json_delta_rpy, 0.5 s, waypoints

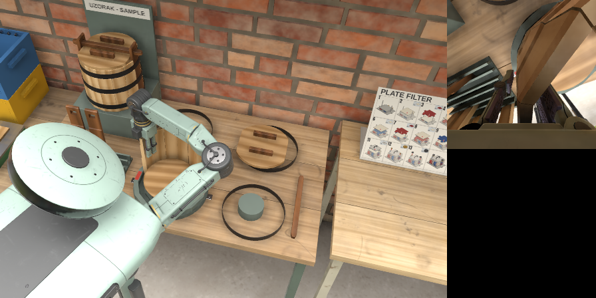R 599 256 149, 0 -1 -100, -9 -100 1, 29. Base. Camera -174 -586 1423, 56 36 -75, 57 -82 3

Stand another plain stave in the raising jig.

{"arm": {"position": {"x": 0.1, "y": -0.6, "z": 109.4}}}
